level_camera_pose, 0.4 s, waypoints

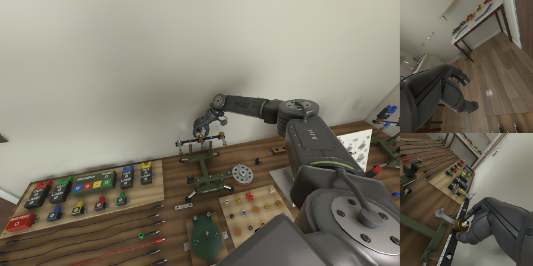R 5 518 530, 0 100 0, -99 0 -10, 20, tips 12 17 104, 12 62 105, 6 36 62, -8 34 55, -18 32 50. L -800 432 -72, 0 100 -1, 82 0 57, 44, tips 12 -11 105, 20 -67 105, 6 -68 105, -8 -34 55, -18 -33 50. Base. Head -30 43. Camera 1541, 0 68 73, 100 0 0
R501630382500600500401500490020t500500500i500500500m500500500r500500500l500500500 L300608232500600499582500557044t500500500i500500500m500500500r500500500l500500500 B500500500 E500500

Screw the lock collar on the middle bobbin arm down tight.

R501630382500600500400500491012t500505500i500493500
